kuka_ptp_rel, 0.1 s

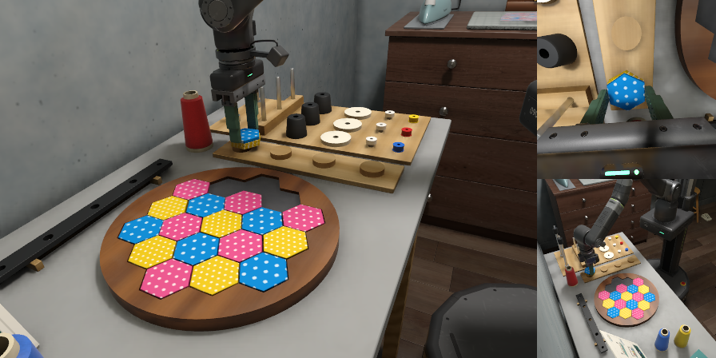R joints -1 64 62 0 54 22, 690 -60 48, 0 0 -100, 37 93 0, 54. Torso joints 508. Camera 556 608 334, 12 -85 -51, -99 -10 -7

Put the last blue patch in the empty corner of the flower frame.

PTP_REL {A1 -0.11, A2 -0.39, A3 0.17, A4 0.00, A5 0.22, A6 0.12}
GRIP(49.8)
